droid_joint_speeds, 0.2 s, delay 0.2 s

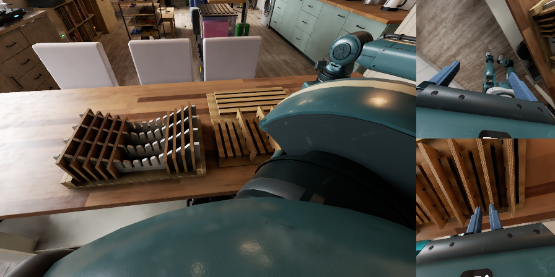R joints 80 135 -86 120 95 -84 24, 131 -560 114, 0 0 -100, -63 -77 0, 17. L joints 126 62 -91 123 121 -106 65, 318 243 294, 0 0 -100, 0 -100 0, 110. Torso joints 456. Base. Head -46 49. Camera 84 -56 466, 46 -47 -75, -72 -70 0

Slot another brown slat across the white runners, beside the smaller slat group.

[0.00, 0.01, -0.05, 0.00, -0.02, 0.04, -0.02, 0.85, 0.00, 0.00, 0.00, 0.00, 0.00, 0.00, 0.00, 0.00, 0.000, 0.000, 0.000, 0.00, 0.00, 0.00]
